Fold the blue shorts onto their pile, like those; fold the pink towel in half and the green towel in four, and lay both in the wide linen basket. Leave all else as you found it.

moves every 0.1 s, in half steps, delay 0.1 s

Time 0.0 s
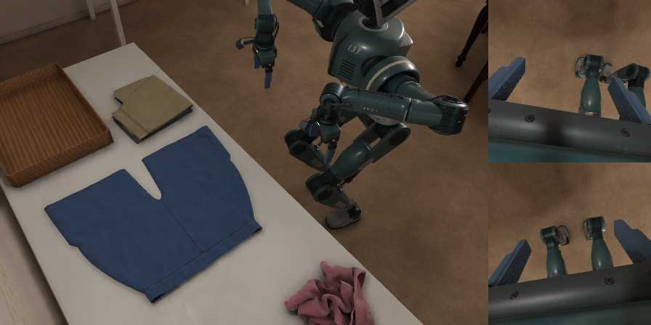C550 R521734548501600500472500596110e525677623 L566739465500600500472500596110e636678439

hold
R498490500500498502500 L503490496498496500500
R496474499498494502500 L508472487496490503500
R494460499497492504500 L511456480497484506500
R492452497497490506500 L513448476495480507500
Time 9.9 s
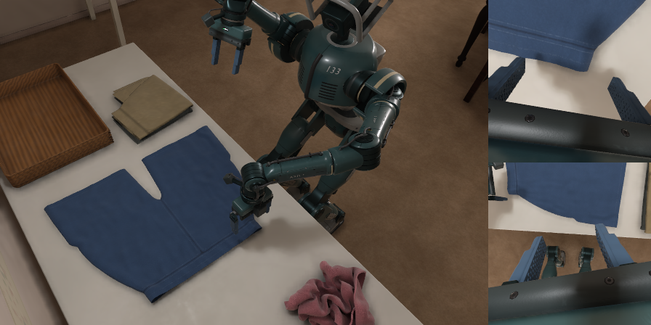C550 R488680486485596476424504565065e489661566 L510759409500600500579500562110e583696424

R486544516499528494500
R484546516499530494500
R486546516501530494500
R486548516501530494500
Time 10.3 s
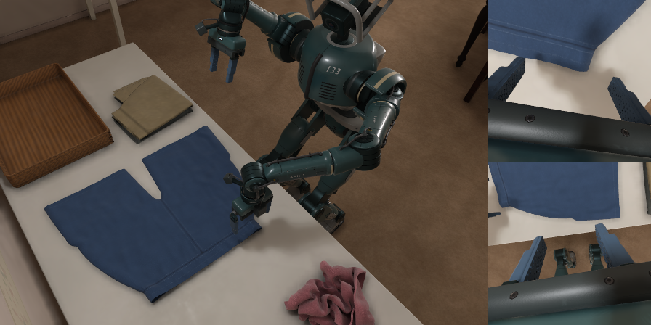C550 R485690490484597480439507579065e485664570 L510759409500600500579500562110e583696424

R484550516501532494500
R482552519501532494500e489510520
R482552519501534494500
R484552518499534494500
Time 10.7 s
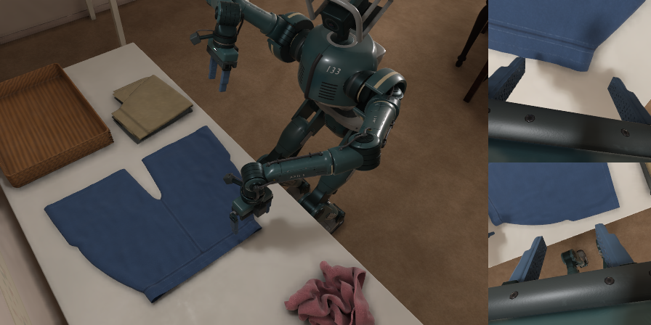C550 R482701493484597485460508591065e482667574 L510759409500600500579500562110e583696424

R484554518499534494500
R482554519501534494500
R483554520501536492500
R484556518501536492500
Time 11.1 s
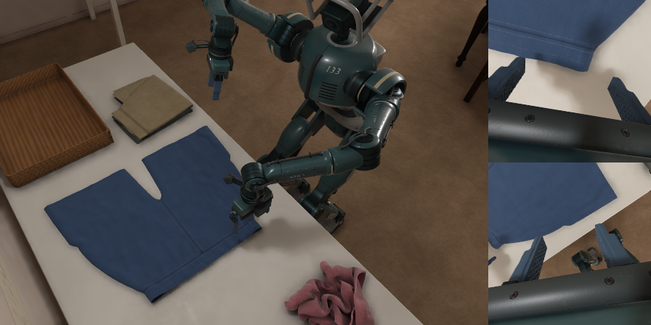C550 R478712497485598489486509599065e479671577 L510759409500600500579500562110e583696424

R484556518501536494500
R484554518501534494500
R484552518499534494500e492516515
R485554520499534494500e492516515
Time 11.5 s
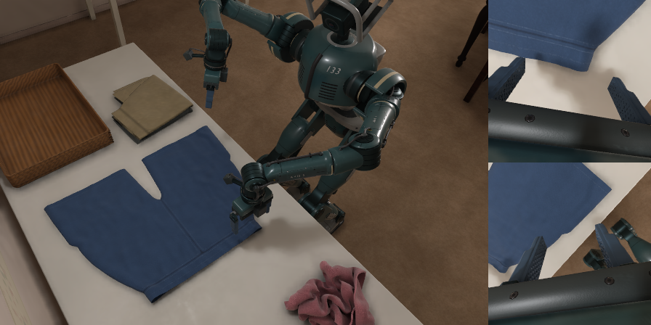C550 R475724501488599493512508599065e477675580 L510759409500600500579500562110e583696424

R484552518501534494500e492516513
R484552518501534494500e491518509
R484550516501532494500e491520509
R484550516499532494500e491520511
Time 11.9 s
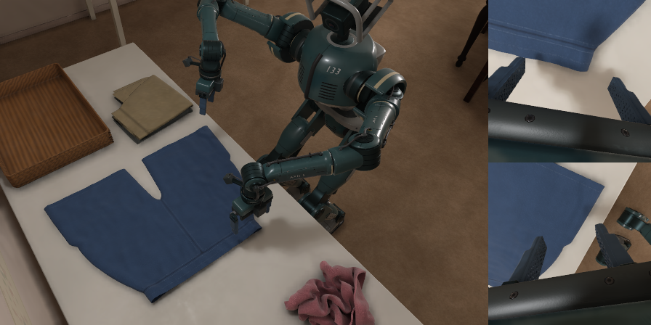C550 R472735505491599497536507593065e475679582 L510759409500600500579500562110e583697424

R486548516499530494500
R488546516501528494500
R488544514501528494500
R488542514499528494500
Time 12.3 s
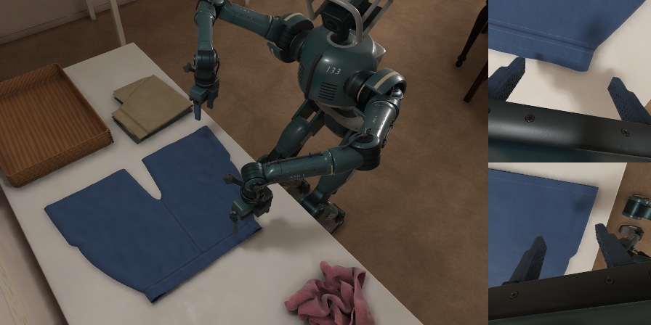C550 R469745509495600499556504583065e473684584 L510759409500600500579500562110e583697425

R488540514499526496500
R490540513501524496500
R489536512501524496500
R489534510499522496500
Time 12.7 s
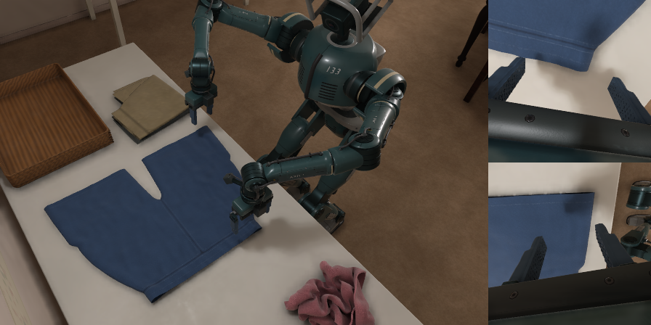C550 R467753511498600500571502571065e472687586 L510759409500600500579500562110e583697425

R491532511499520496500
R493528509499518496500
R495516505500512498500
hold
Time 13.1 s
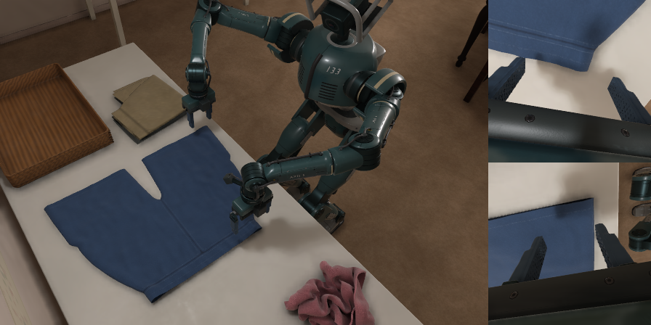C550 R465759513500600500579500562065e471690587 L510759409500600500579500562110e583697425

R500500500
hold
R500502500 L500502500500500500460
R500516500e499500496 L498516500500500500460
R500532502e497506496 L496532503500500500461
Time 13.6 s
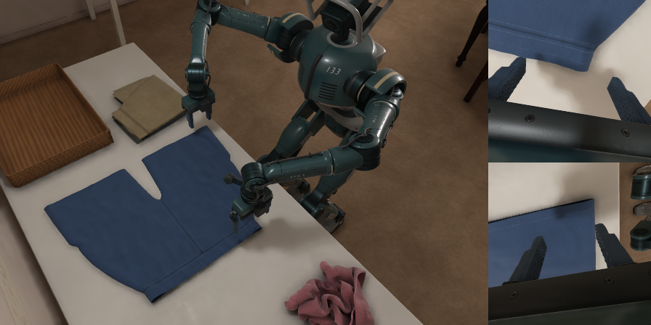C550 R465759513500600500579500561065e471690587 L510759409500600500579500562104e583697424

R500540502 L496542503
R500542502 L498542500
R500540502 L498540500
R500536502 L496536501
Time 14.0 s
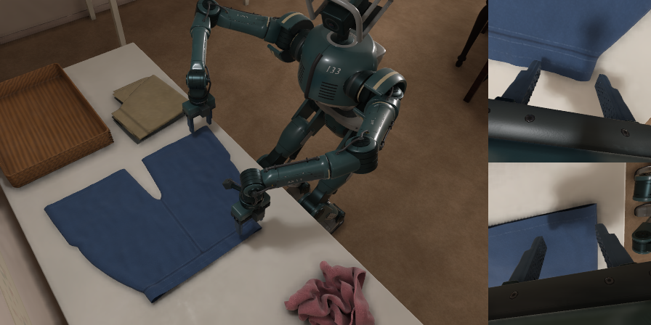C550 R465767513500600500579500561065e470692586 L509767410500600500579500562068e582700424

R498530502 L496530503
R500524502 L498524502
R500518500 L498518502
R500514500 L498514500
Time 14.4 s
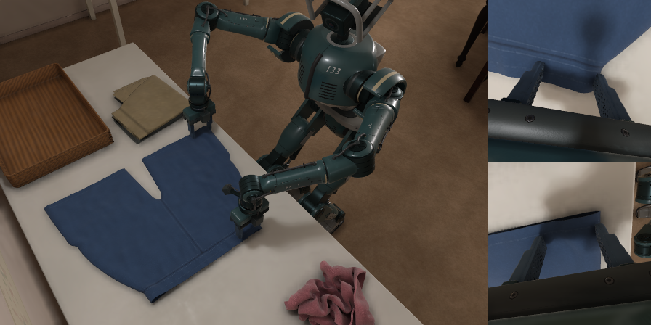C550 R465773514500600500579500561065e470695586 L508773410500600500579500562065e581704424

R498510500 L498510500
R500508500 L500512500
hold
hold
